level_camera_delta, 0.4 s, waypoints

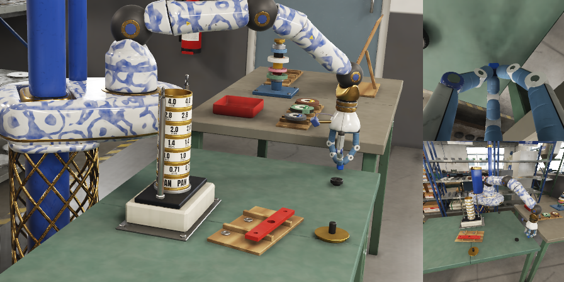R 404 605 1957, 0 100 0, 35 0 94, 5, tips 0 -9 146, 11 7 147, -9 5 146. Base. Camera 1384, 1 28 96, 100 -4 0

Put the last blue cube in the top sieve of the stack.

R449442458500505500495t500505498i494496497m505497497 B500500500
